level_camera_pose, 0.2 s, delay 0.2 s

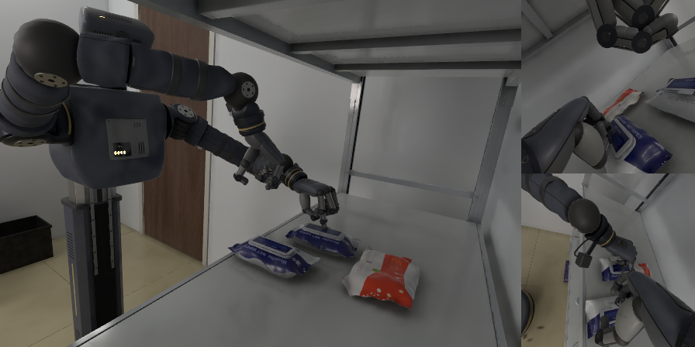R 2 185 639, -23 97 -8, 91 24 33, 28, tips 16 17 107, 16 77 107, 6 44 74, -10 40 67, -21 39 60. L 179 274 665, 32 85 -41, -53 52 67, 0, tips 21 -44 80, 17 -47 124, 6 -44 74, -10 -40 66, -22 -39 60. Camera 328, 2 22 97, 100 -7 0
R501546410477597492591524533028t500500500i500500500m500500500r500500500l500500500 L545568416532585459447552567000t500500500i500500500m500500500r500500500l500500500

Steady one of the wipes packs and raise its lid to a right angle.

Rr500500499 L542572416532586460447551567000t500500501i499500500
